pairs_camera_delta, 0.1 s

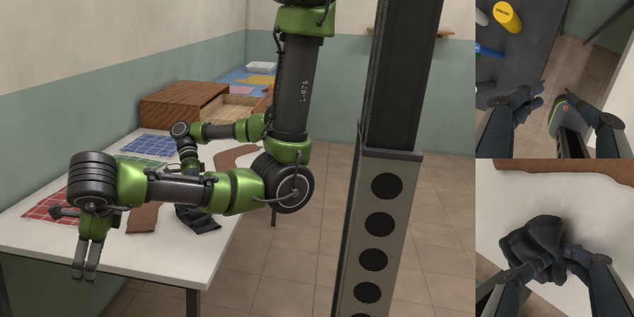R -143 148 1277, 6 99 8, -30 -6 95, 3, tips 0 -8 141, 12 12 145, -12 12 145. L -285 211 778, -24 90 35, -3 -37 93, 34, tips 0 26 145, 12 -25 147, -12 -25 147. Base. Camera 642, 3 -93 -37

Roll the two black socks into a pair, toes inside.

R: position x=+0 y=+0 z=-1 rotation rx=+3.1 ry=-0.3 rz=+0.9 grip=-3 thumb thumb_x=+0 thumb_y=+22 thumb_z=-12 index index_x=+0 index_y=-20 index_z=-9 middle middle_x=+0 middle_y=-21 middle_z=-10 | L: position x=+0 y=+0 z=+0 grip=+1 thumb thumb_x=+0 thumb_y=+0 thumb_z=+0 index index_x=+0 index_y=+0 index_z=+0 middle middle_x=+0 middle_y=+0 middle_z=+0 | base forward=+0 left=+0 turn_left=+0.0
